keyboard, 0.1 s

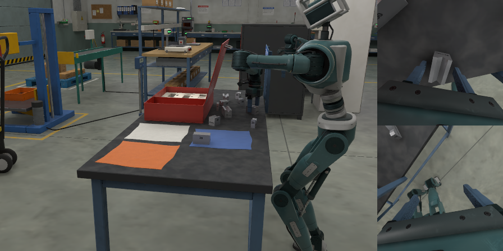R 608 323 2219, 1 100 -1, 70 0 72, 110. L 359 476 1963, 0 100 0, 64 0 77, 66. Base. Camera 503, 0 28 96, 100 -1 0

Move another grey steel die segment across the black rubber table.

-
